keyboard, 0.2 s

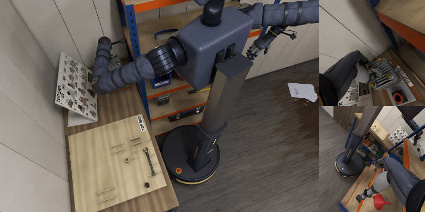R 580 893 948, 0 100 0, -88 0 -47, 96, tips 15 -12 123, 21 106 124, 4 106 125, -13 107 122, -28 104 102. L -353 930 1018, 0 100 -1, 32 -1 -95, 1, tips 15 -35 124, 16 -57 126, 7 -44 68, -10 -40 61, -21 -40 55. Base. Camera 1135, -3 83 55, 100 4 0

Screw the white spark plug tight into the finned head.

L> d1 e18 x1 middle 0 0 -2 ring 0 0 -2 little 0 0 -1
